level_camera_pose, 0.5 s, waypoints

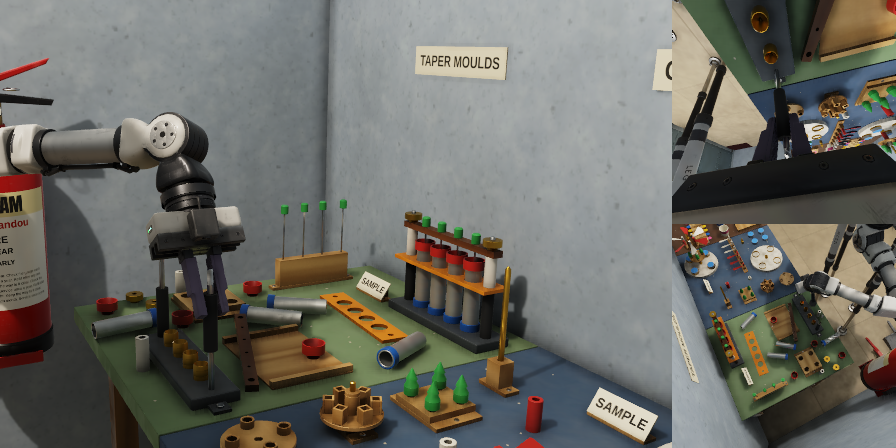R -146 310 863, 26 85 -46, 87 0 50, 17. Base. Camera 1237, 1 23 97, 100 -3 0
R464577466526585454587500550017 B500500500

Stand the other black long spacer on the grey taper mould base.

R464591466527585455586500550008
